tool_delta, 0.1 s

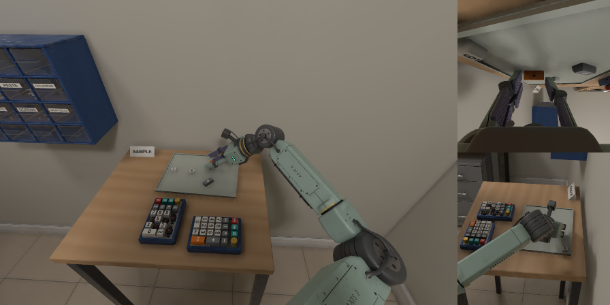R -61 476 547, -75 61 26, -33 0 -94, 44. Base. Camera 510, 0 62 78, 100 0 0

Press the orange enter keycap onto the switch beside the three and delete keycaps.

R500500500500500500507 B500500500
